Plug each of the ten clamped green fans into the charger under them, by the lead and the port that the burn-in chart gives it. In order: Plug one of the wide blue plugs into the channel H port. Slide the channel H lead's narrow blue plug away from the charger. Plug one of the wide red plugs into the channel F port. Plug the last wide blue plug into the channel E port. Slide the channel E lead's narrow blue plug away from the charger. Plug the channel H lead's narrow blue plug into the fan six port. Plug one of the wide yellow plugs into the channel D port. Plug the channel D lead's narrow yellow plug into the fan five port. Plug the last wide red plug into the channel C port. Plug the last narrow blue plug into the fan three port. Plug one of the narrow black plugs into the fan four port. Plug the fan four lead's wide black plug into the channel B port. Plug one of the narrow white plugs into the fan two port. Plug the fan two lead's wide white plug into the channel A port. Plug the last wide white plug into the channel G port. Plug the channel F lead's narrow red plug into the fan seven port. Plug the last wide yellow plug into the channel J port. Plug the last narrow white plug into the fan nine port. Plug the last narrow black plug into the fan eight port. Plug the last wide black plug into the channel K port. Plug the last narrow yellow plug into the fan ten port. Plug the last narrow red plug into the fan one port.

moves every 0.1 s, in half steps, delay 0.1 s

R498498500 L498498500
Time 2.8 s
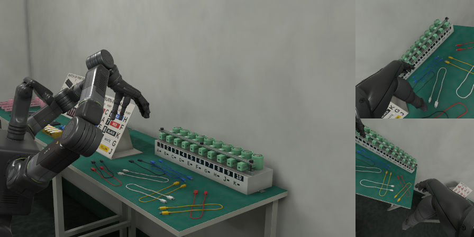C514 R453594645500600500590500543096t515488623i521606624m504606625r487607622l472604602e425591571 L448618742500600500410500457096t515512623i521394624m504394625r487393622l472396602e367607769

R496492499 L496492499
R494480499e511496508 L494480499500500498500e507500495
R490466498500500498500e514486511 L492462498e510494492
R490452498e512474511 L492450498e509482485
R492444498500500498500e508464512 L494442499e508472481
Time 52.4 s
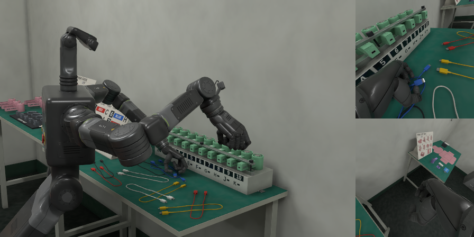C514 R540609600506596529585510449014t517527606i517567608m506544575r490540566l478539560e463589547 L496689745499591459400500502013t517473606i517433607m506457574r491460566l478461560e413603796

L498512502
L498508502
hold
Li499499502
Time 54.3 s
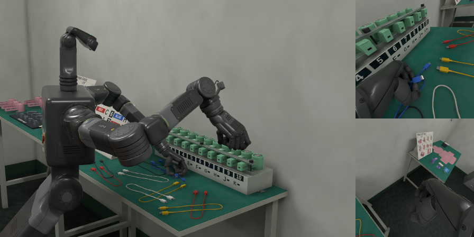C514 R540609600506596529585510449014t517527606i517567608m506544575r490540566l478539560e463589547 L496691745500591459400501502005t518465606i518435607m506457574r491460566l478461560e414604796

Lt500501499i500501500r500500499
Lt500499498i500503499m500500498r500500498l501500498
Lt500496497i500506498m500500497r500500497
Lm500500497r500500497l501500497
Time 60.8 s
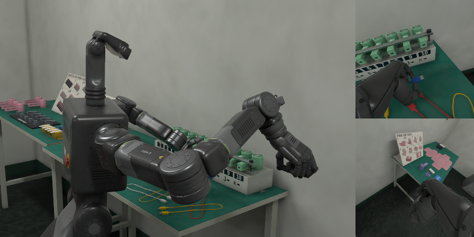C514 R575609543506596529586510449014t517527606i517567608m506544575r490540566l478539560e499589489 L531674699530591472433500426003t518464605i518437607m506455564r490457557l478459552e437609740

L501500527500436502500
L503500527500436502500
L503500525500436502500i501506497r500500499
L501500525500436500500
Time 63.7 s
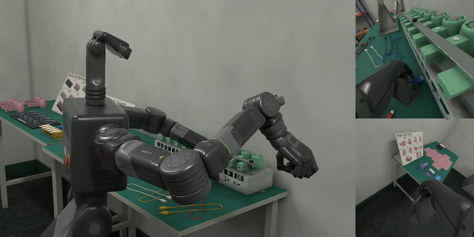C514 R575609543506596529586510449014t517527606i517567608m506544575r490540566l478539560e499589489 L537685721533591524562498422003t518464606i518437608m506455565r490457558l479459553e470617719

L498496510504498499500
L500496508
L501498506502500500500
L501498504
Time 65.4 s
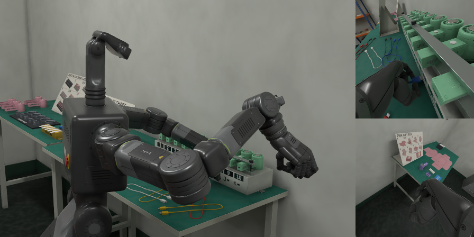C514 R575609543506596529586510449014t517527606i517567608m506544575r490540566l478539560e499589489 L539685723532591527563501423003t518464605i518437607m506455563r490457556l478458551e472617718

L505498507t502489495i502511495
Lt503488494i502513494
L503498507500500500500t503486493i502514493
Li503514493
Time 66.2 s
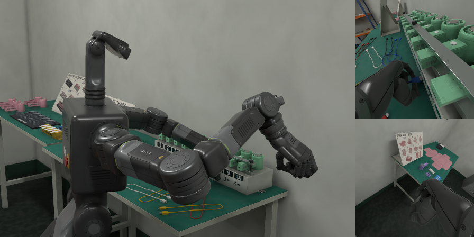C514 R575609543506596529586510449014t517527606i517567608m506544575r490540566l478539560e499589489 L539685723532591528565501424002t516463605i519437608m506455563r490457556l478458551e472617717

L492498498
L491498496t502491495i501510495
L489498494t501494497i500507497m500499499r499500499
L491498496t501497498i500504498
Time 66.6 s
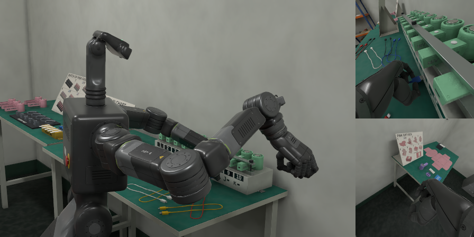C514 R575609543505596529586510449014t517527606i517567608m506544575r490540566l478539560e499589489 L538685723533590527563501422002t519463605i519437608m506455563r490457556l478458551e471617718

hold
hold
Lt500496499
hold
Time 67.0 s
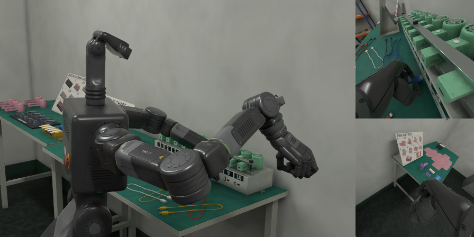C514 R575609543506596529586510449014t517527606i517567608m506544575r490540566l478539560e499589489 L537684722532591527563501422003t519464605i518437608m506454562r489457556l478458551e471617719

hold
hold
hold
L498498500502506502500
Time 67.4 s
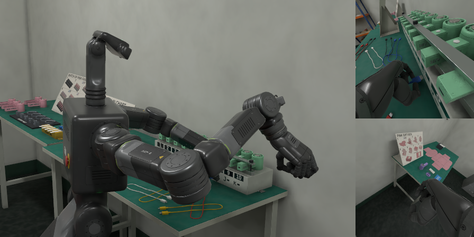C514 R575609543505596529586510449014t517527606i517567608m506544575r490540566l478539560e499589489 L537684722532591527563501422003t519464606i518437608m506454562r489457556l478458551e471617719

L498498500503512505500
L498498500503516505500
L498498500503514505500
L500496500502510502500
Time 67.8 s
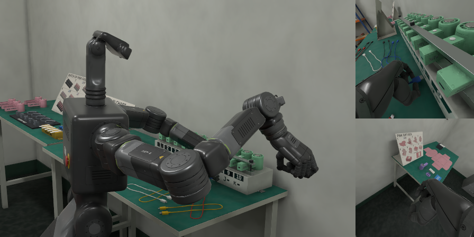C514 R575609543505596529586510449014t517527606i517567608m506544575r490540566l478539560e499589489 L537685722532591526557504418003t519464606i518437608m506454562r489457556l478458551e470616719

hold
L498498502
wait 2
L501498504498498498500
L503496505496498497500
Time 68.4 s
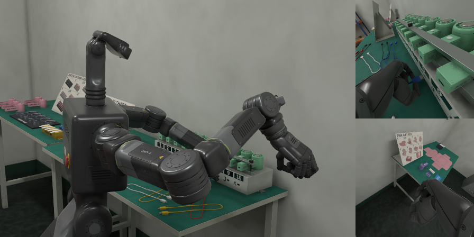C514 R575609543505596529586510449014t517527606i517567608m506544575r490540566l478539560e499589489 L537684722532591526554505416003t519464606i518437608m506454562r489457556l478458551e470616719

L505496507
L503496505
L501498504
L502498502
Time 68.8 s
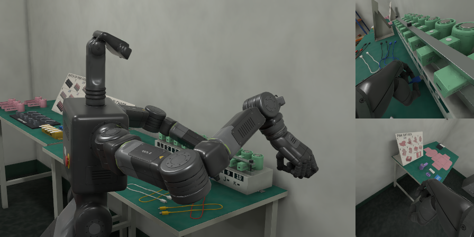C514 R575609543505596529586510449014t517527606i517567608m506544575r490540566l478539560e499589489 L538684723533591525555503416003t519464606i518437608m506454562r489457556l478458551e470615719

hold
hold
hold
Lt500494497i501505497
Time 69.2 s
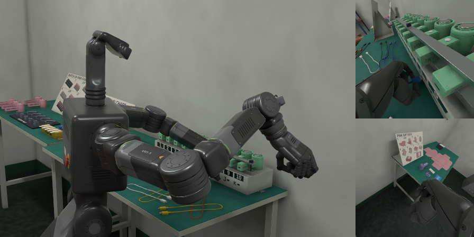C514 R575609543506596529586510449014t517527606i517567608m506544575r490540566l478539560e499589489 L539684723533591525555503416003t518464606i518437608m506454562r489457556l478458551e470615719

L499498504i501506497
hold
L501498504
L503498505
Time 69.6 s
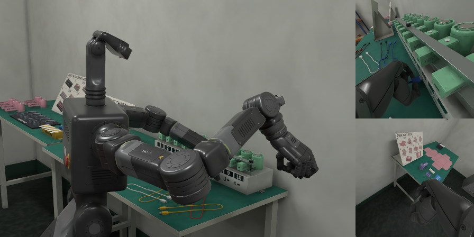C514 R575609543506596529586510449014t517527606i517567608m506544575r490540566l478539560e499589489 L539684723533591525555503416003t518464605i518437607m506454562r489457556l478458551e470615719

L503498505498498500500t501494497i501507497
L505498505498496500500t502492496i502508496
L505498505t502491495i502510495
L505498505500498498500t502489495i502511495
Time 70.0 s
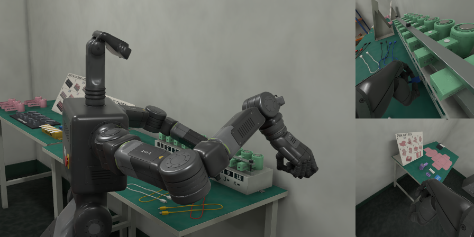C514 R575609543506596529586510449014t517527606i517567608m506544575r490540566l478539560e499589489 L539684723532591525556503417003t517463605i518437607m506454562r489457556l478458551e471615719

Lt503488494i502513494
L503500505t503487493i503514493
L503500505500500500500
hold
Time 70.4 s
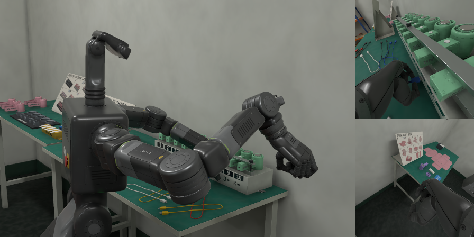C514 R575609543506596529586510449014t517527606i517567608m506544575r490540566l478539560e499589489 L539684724533591525557503418002t517463605i518437608m506454562r489457556l478458551e471616719

hold
hold
L506498503500500500500t504482489i502519488
L506498501t505481488i503521487
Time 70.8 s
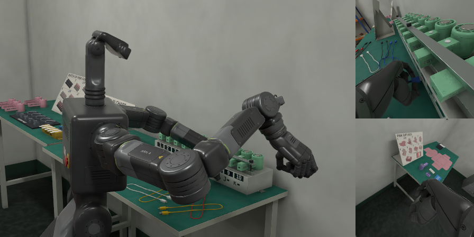C514 R575609543506596529586510449014t517527606i517567608m506544575r490540566l478539560e499589489 L539684724532591525557503418002t517463605i519437608m506454562r489457556l478458551e471616719

hold
L506498501500500500500
L507498504500498500500
L509498506500496500500
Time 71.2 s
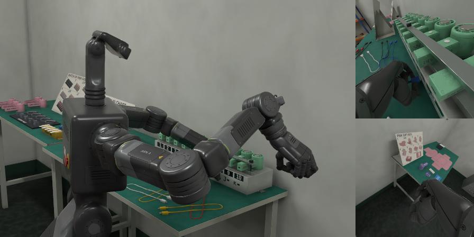C514 R575609543506596529586510449014t517527606i517567608m506544575r490540566l478539560e499589489 L539684724532591526557503418002t517463605i518437608m506454562r489457556l478458551e471616718

L511496508500494500500
L512496511500494500500
L514496511500494498500
L516496513500494498500
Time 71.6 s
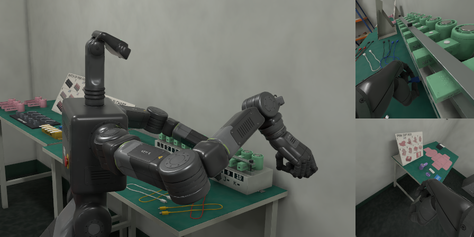C514 R575609543506596529586510449014t517527606i517567608m506544575r490540566l478539560e499589489 L540684724531591527561503421002t516463605i518437608m506454562r489457556l478458551e473616717

L516498513t504480488
L516496513500496500500
L514496511500490500500
L513496509500488500500
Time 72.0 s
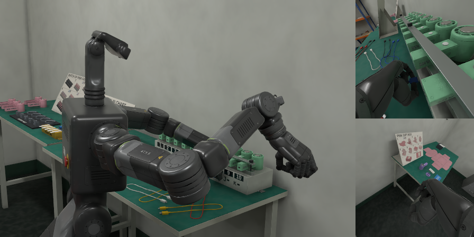C514 R575609543506596529586510449014t517527606i517567608m506544575r490540566l478539560e499589489 L541684725530591528563503423002t515462604i518437608m506454562r489457556l478458551e474616715

L509498508500502500500
L506498511500520498500
L506498511500520498500
hold
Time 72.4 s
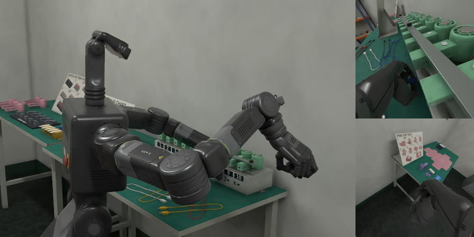C514 R575609543506596529586510449014t517527606i517567608m506544575r490540566l478539560e499589489 L541684725531591527561502421002t514462604i518437608m506454562r489457556l478458551e474616715

hold
L507496507500502500500
hold
hold
hold
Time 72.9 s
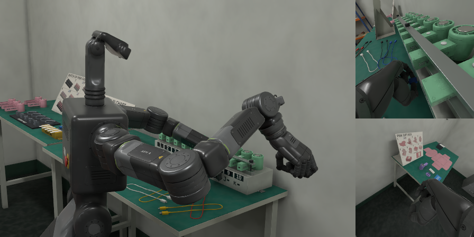C514 R575609543506596529586510449014t517527606i517567608m506544575r490540566l478539560e499589489 L541684725532591526559502419001t514462604i518437608m506454562r489457556l478458551e473616717

hold
hold
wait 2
L502498502t504488494i503514493
L496498499t501498499i501503499
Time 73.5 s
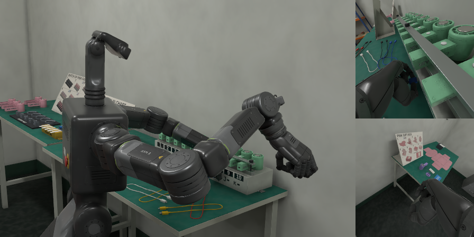C514 R575609543506596529586510449014t517527606i517567608m506544575r490540566l478539560e499589489 L541684725532591526559502419001t514462604i518437608m506454562r489457556l478458551e473616717

L494498499500500500500t500501500i500499500
Lt499502500
L489500496495498503500t499502501i499498500
L482500490493498505500t499502500i499498499
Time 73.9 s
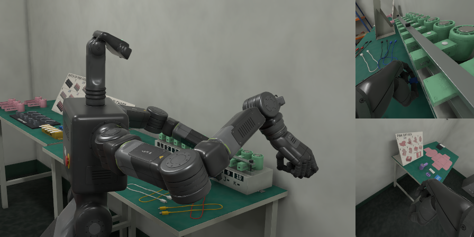C514 R575609543505596529586510449014t517527606i517567608m506544575r490540566l478539560e499589489 L541684725532591526559502419004t514464605i518435608m506454562r489457556l478458551e472616717

L474500487491496506500t499504500i499496499
L476500487493496507500t500504500i500497500m500500501r500500501
L483500493495498505500t502505501i500499500m500501505r500501502l500501501
Lt503504501i500501500m500502507r500502506l501502505
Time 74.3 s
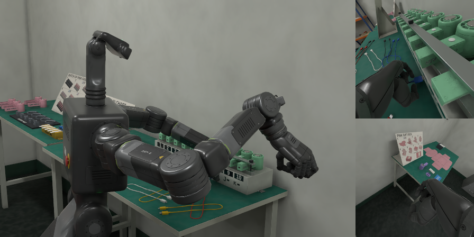C514 R575609543506596529586510449014t517527606i517567608m506544575r490540566l478539560e499589489 L537685723528593522561500421009t513468605i517432607m506454562r489457556l478458551e471616719

Lt503504501m500502507r500501504l500501504
Lm500501507r501503504l500500504
Lr501502504l500501504
Ll501502503
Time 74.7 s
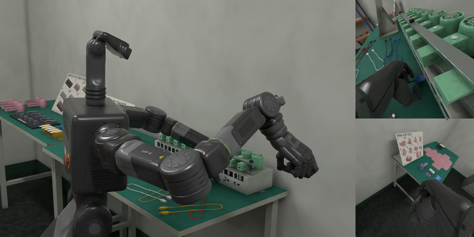C514 R575609543505596529586510449014t517527606i517567608m506544575r490540566l478539560e499589489 L536685722527594521561500421012t516472606i517433608m506457571r490459561l478460555e471616719

Lr500500502l501501503
Lm500500501r500499501
Lr500499501
L498498500
Lr500499501
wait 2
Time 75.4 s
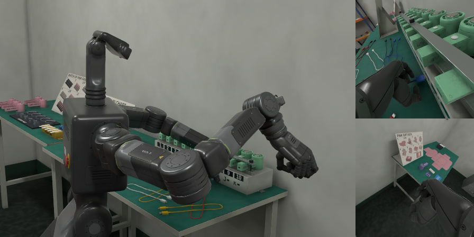C514 R575609543506596529586510449014t517527606i517567608m506544575r490540566l478539560e499589489 L536685722527594521561500421013t517473606i517433608m506457574r491460566l479461559e471616719

L497498504498498500500
L499498506
hold
L497498504
L498498502
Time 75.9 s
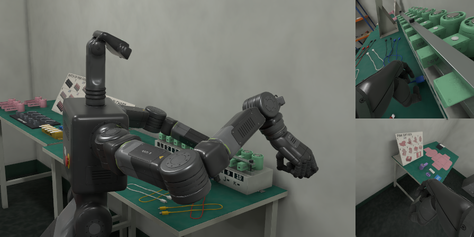C514 R575609543506596529586510449014t517527606i517567608m506544575r490540566l478539560e499589489 L536685723527594521562500421013t517473606i517433608m506457574r491459566l479461559e471616719

hold
hold
Lt501495500i501505500
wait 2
Li500505500
Lt500499500i500505500
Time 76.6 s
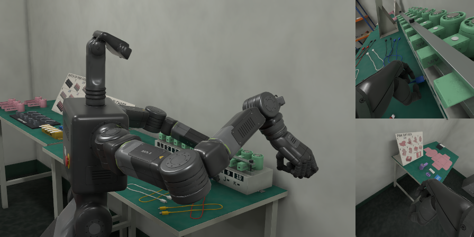C514 R575609543506596529586510449014t517527606i517567608m506544575r490540566l478539560e499589489 L536685723527594521562500421006t518468606i518437608m506457574r491459566l479461559e471616719

Lt500499500i500505500
Lt500497500i501505500
Lt500497500i501505500
Lt500496500i501505500
